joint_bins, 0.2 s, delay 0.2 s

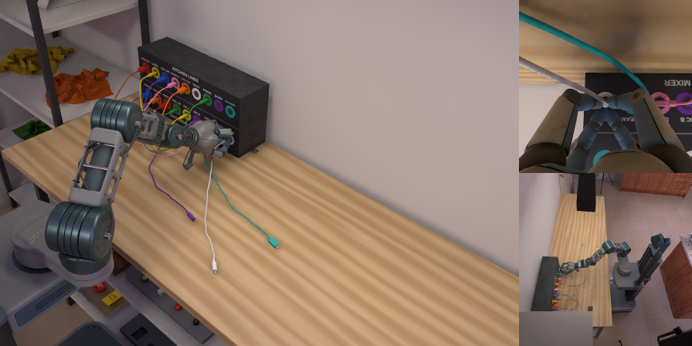R joints 84 -111 49 88 26 -14 -24, 712 -4 70, 89 -3 -46, 35 70 62, 6, tips 0 -16 155, 16 0 155, 0 9 151, -8 0 151. Torso joints 571. Base. Camera -323 -940 1026, 63 48 -62, 64 -77 5

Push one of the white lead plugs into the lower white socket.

139 117 126 129 127 131 127 0 128 128 128 128 128 128 128 128 128 128 128 128 128 128 128 128
